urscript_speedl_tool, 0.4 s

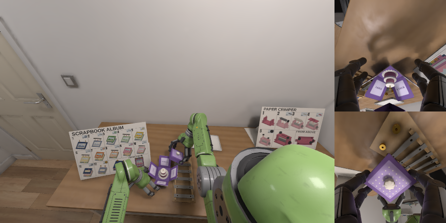R 60 663 392, -44 83 -34, 61 0 -80, 84, tips 19 -52 147, 18 48 147, -18 48 147, -18 -49 147. L -98 721 270, 28 94 21, -61 0 80, 107, tips 18 62 147, 18 -61 147, -18 -62 147, -18 62 147. Base. Camera 771, 0 64 77, 100 0 0

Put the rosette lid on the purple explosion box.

speedl(in_tool([-0.015, 0.000, 0.010, 0.01, -0.03, 0.00]), a=5) # right
rq_move(115) # right
set_thumb([0.000, 0.000, 0.000]) # right
set_index([0.000, 0.000, 0.000]) # right
set_middle([0.000, 0.000, 0.000]) # right
set_ring([0.000, 0.000, 0.000]) # right
speedl(in_tool([0.000, 0.000, 0.000, 0.00, 0.00, 0.00]), a=5) # left
rq_move(38) # left
set_thumb([0.000, 0.000, 0.000]) # left
set_index([0.000, 0.000, 0.000]) # left
set_middle([0.000, 0.000, 0.000]) # left
set_ring([0.000, 0.000, 0.000]) # left
set_base([0.000, 0.000, 0.000])
